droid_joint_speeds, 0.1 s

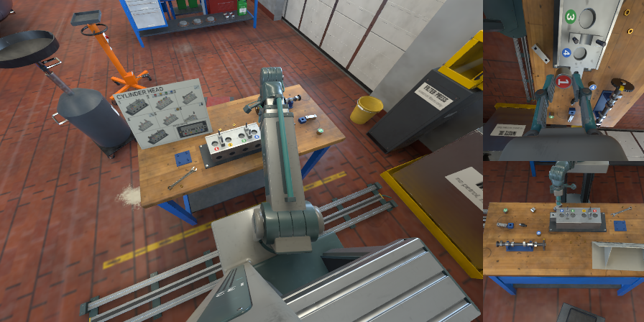R joints 17 105 14 14 0 -105 65, 500 -140 196, 0 -1 -100, 99 14 0, 32. Torso joints 654. Base. Head -20 60. Camera 18 147 777, 47 -17 -87, -34 -94 0

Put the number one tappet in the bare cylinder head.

[-0.48, 0.11, 0.003, 0.003, 0.01, -0.11, 0.58, 0.76, 0.000, 0.000, 0.000, 0.00, 0.00, 0.00]
